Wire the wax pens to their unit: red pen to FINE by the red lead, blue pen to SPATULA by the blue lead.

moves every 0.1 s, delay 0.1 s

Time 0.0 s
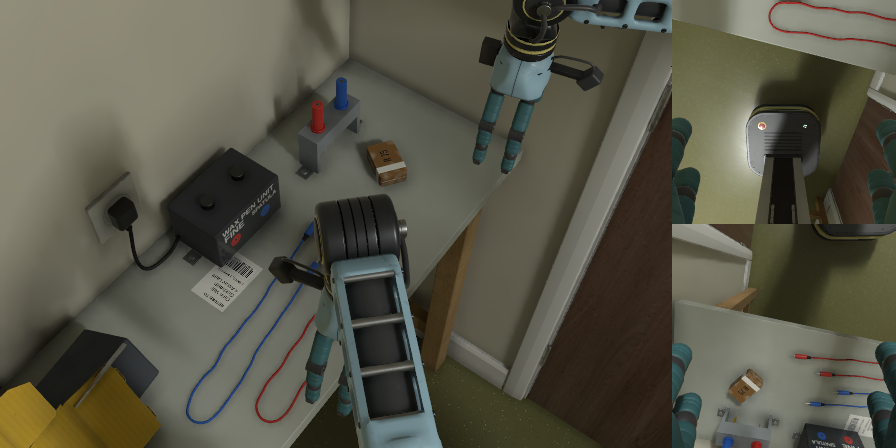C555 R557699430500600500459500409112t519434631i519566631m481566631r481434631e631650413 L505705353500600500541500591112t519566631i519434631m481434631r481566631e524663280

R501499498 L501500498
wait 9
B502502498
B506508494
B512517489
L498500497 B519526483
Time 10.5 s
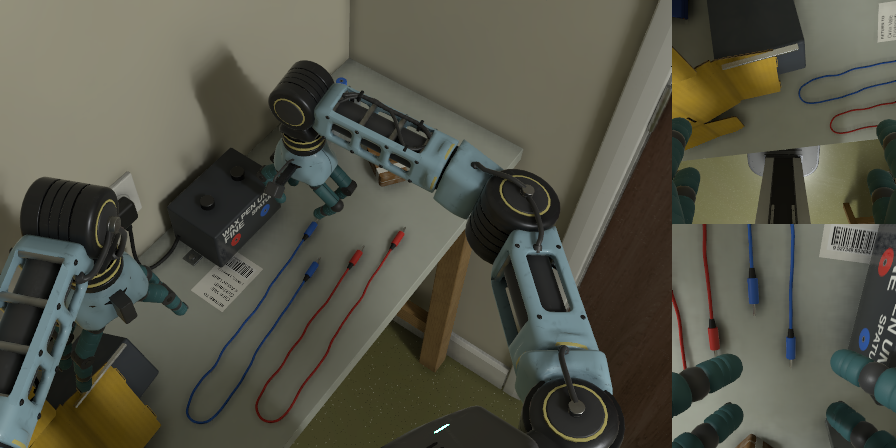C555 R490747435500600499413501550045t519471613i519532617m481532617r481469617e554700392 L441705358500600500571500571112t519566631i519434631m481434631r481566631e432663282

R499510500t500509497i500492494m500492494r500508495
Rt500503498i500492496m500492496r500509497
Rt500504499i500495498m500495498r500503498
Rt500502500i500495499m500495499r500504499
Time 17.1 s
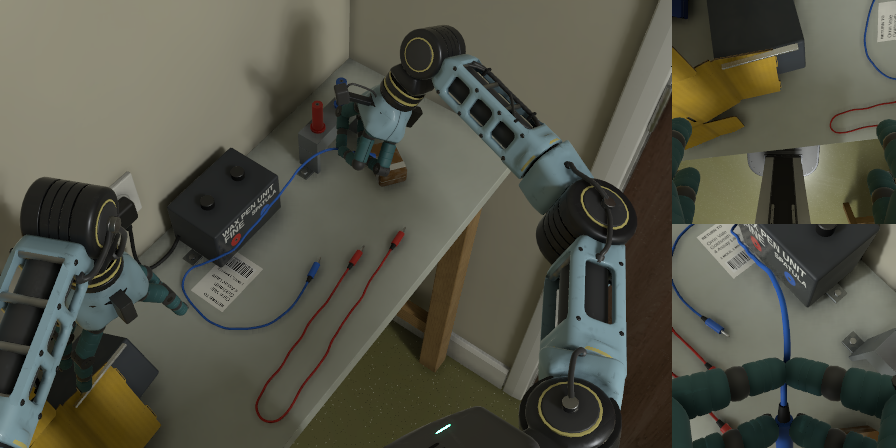C555 R506736448447584490482500598000t519495609i519507610m481511608r481489608e575702390 L441705358500600500571500571112t519566631i519434631m481434631r481566631e432663282

R512482522499519519500
R511483523500518519500
R510483524501518519500
R509484525502517519500
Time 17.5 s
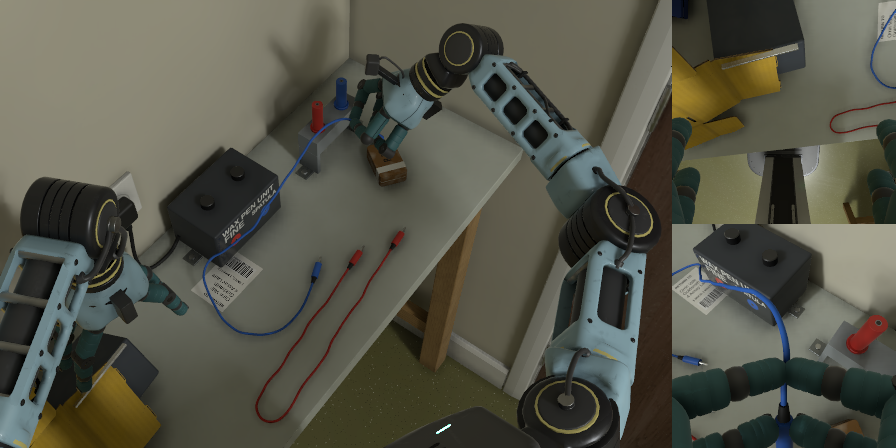C555 R509730456430572501502500600000t519495609i519507610m481511608r481489608e582702388 L441705358500600500571500571112t519566631i519434631m481434631r481566631e432663282

R507485525503517519500
R505486526504517520500
R503487526505517520500
R502488526506517520500
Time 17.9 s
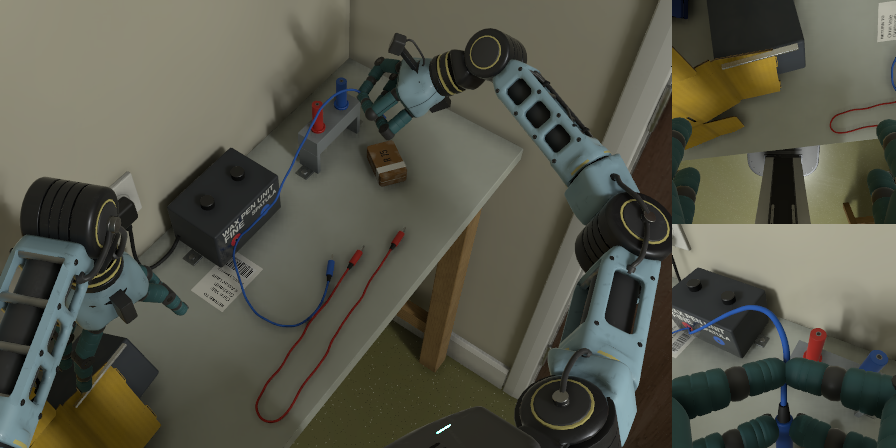C555 R510726465419556517520500598000t519495609i519507610m481511608r481489608e587703386 L441705358500600500571500571112t519566631i519434631m481434631r481566631e432663282

R500489527507517520500
R497490527508517520500
R494491527508516519500
R492493527509516519500
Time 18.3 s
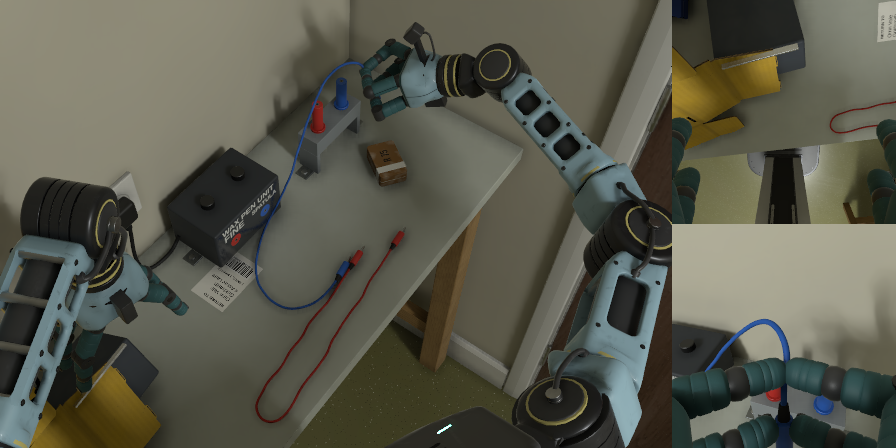C555 R510722474413535535538500593000t519495609i519507610m481511608r481489608e589705385 L441705358500600500571500571112t519566631i519434631m481434631r481566631e432663282

R489495526510516519500
R487497526511515518500
R484500524511514517500e472536503
R482503523510513514500e465538503
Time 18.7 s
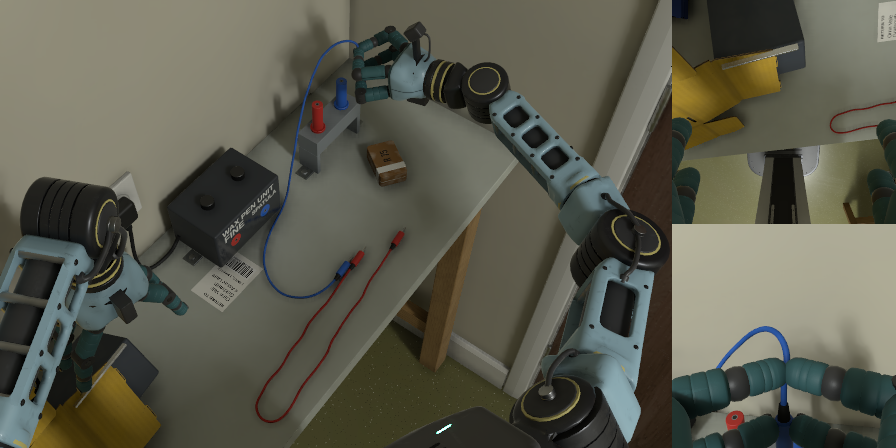C555 R507720484416514552552500585000t519495609i519507610m481510608r481489608e587710385 L441705358500600500571500571112t519566631i519434631m481434631r481566631e432663282

R483506518507509510500e464532503
R484506514e465521504
R489504507
R493501502
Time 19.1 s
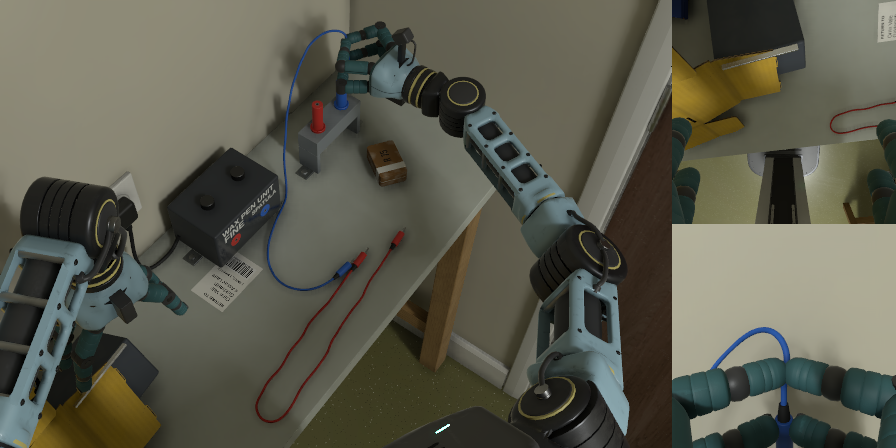C555 R502721490420501560560500580000t519495609i519507610m481510608r481489608e577720386 L441705358500600500571500571112t519566631i519434631m481434631r481566631e432663282

hold
R499499498
hold
hold
R500502498
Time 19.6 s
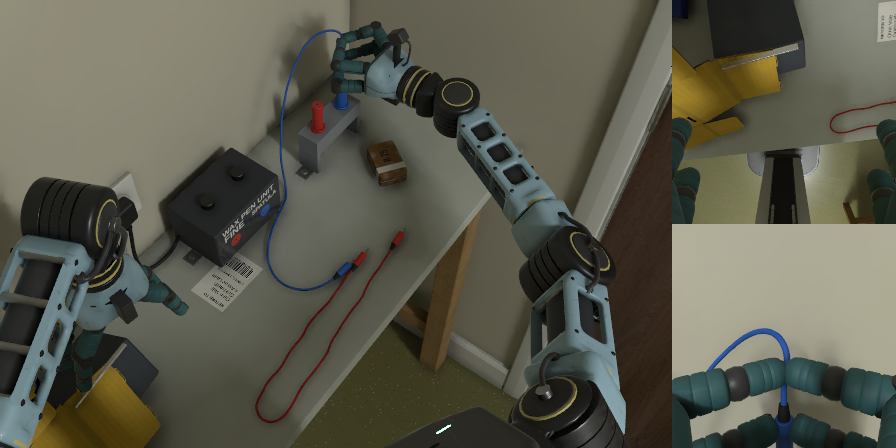C555 R501722491420500560560500580000t519495609i519507610m481510608r481489608e574721386 L441705358500600500571500571112t519566631i519434631m481434631r481566631e432663282

R500506498500500501500
R500508498
R500508498e491508499
R500507499e492506498
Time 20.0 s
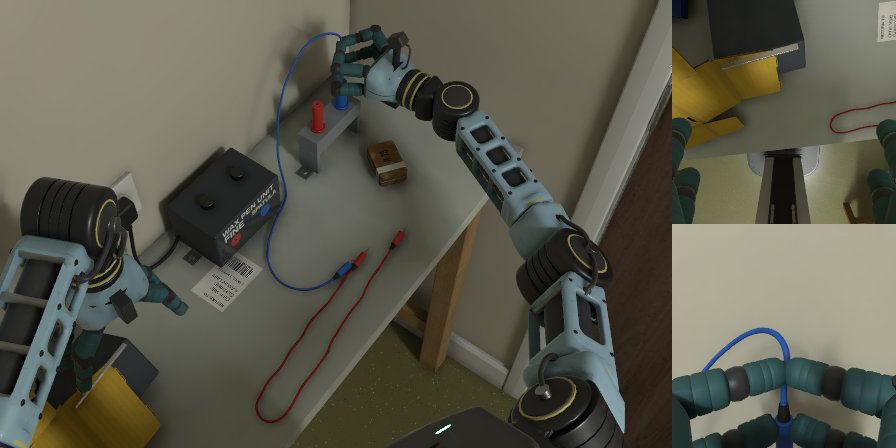C555 R500724491420500560560500580000t519495609i519507610m481510608r481489608e573722386 L441705358500600500571500571112t519566631i519434631m481434631r481566631e432663282

R500506498e493506499
R500507498
R500507498
R500507498
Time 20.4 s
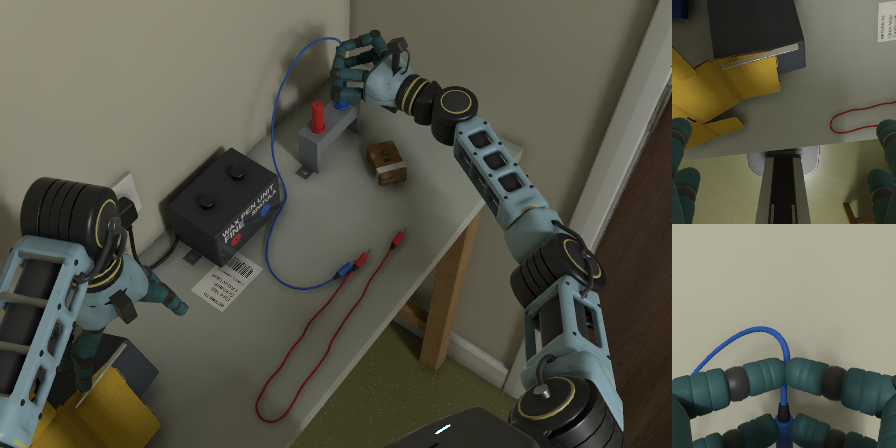C555 R500726491420500560560501580000t519495609i519507610m481510608r481489608e571724386 L441705358500600500571500571112t519566631i519434631m481434631r481566631e432663282

R500507498
R500506498
hold
hold
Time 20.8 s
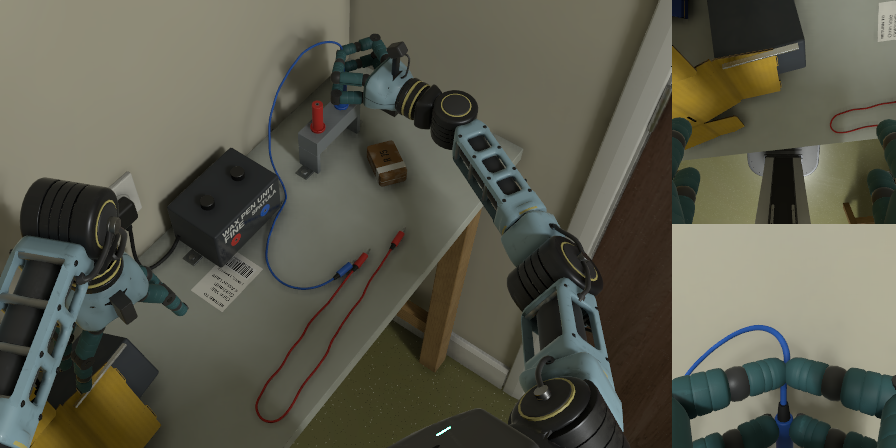C555 R500728491420499560560500580000t519495609i519507610m481510608r481489608e570725386 L441705358500600500571500571112t519566631i519434631m481434631r481566631e432663283

hold
Rt500503497i500494495
Rt500498499i500500498m500499499r500501499
Rt500492499i500506499m500504500r500496500
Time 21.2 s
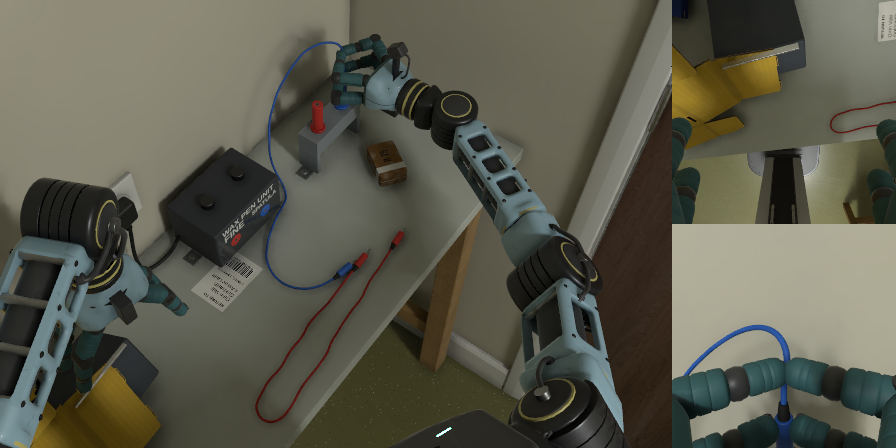C555 R501728491420500560560500580000t519494609i519508609m481511608r481489608e570725385 L441705358500600500571500571112t519566631i519434631m481434631r481566631e432663283

Rt500490500i500509500m500505501r500495501
Rm500506501r500495501
Rm500503501
Ri500502500
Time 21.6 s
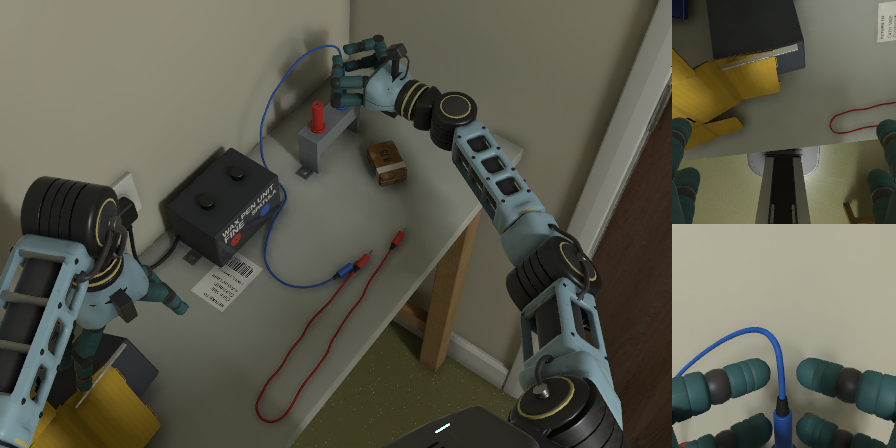C555 R500729491420500560560501580013t519485609i519514609m481515609r481485609e570725385 L441705358500600500571500571112t519566631i519434631m481434631r481566631e432663283

hold
R499498499
R498497500500500499500
R497497500t500505500i500495500m500495500r500505500
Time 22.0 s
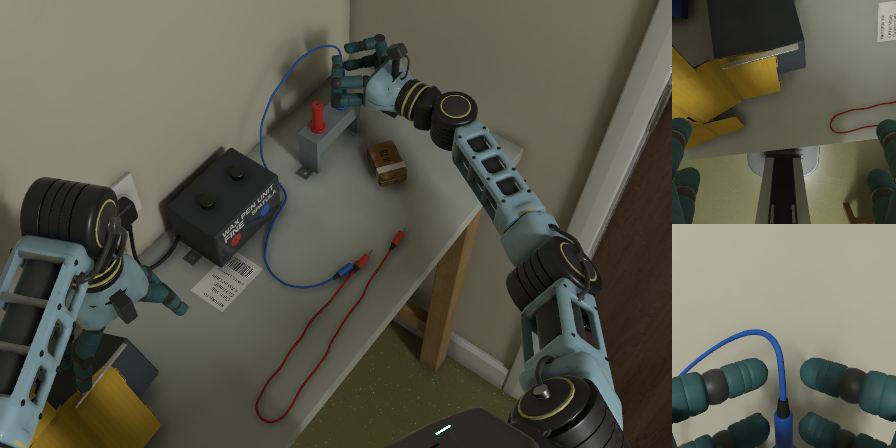C555 R500728491420500560560501580016t519484609i519516609m481516609r481484609e570725385 L441705358500600500571500571112t519566631i519434631m481434631r481566631e432663282

hold
Rt500505500i500495500m500495500r500505500
Rt500505500i500495500m500495500r500505500
Rt500505500i500495500m500500499r500500499
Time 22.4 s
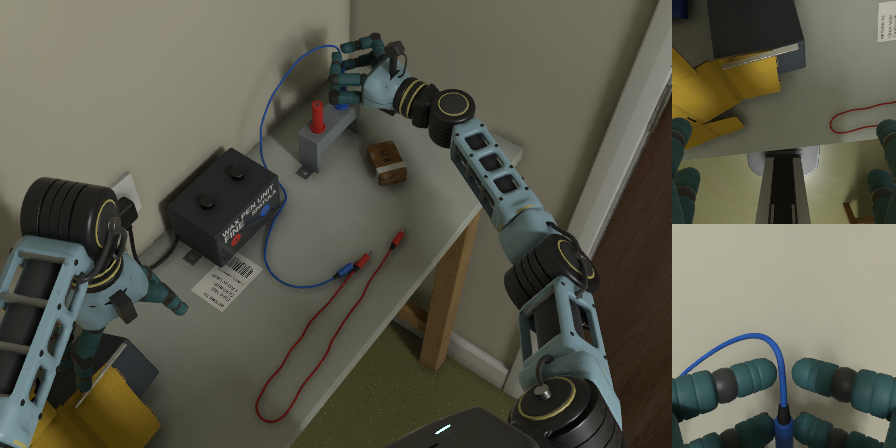C555 R500728492420500560560500580007t519489609i519512609m481512610r481488609e569725386 L441705358500600500571500571112t519566631i519434631m481434631r481566631e432663282

Rt500505500i500495500m500500499r500499499
Rt500505500i500495500
Rt500506499i500494499
Rt500503497i500495496m500495497r500504497
